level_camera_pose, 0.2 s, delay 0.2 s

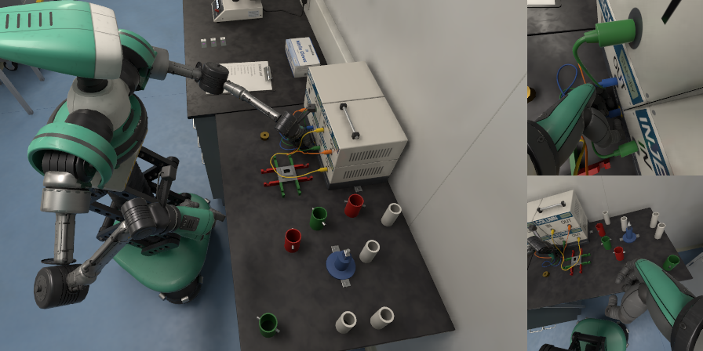R -155 748 429, -5 73 68, 92 30 -25, 14, tips 17 27 106, 17 67 108, 7 44 74, -10 40 66, -21 40 59. L 185 1000 842, 62 74 -26, 15 -44 -89, 14, tips 17 -27 107, 17 -69 108, 6 -43 74, -10 -41 65, -22 -40 58. Base. Camera 1016, 0 82 58, 100 1 0
R461687357495573568592530475014t500500500i500500500m500500500r500500500l500500500 L546750461562574474515456411014t500500500i500500500m500500500r500500500l500500500 B500500500

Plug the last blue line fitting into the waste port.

L541742462562574474514457411015t500501500m500499501l501501501
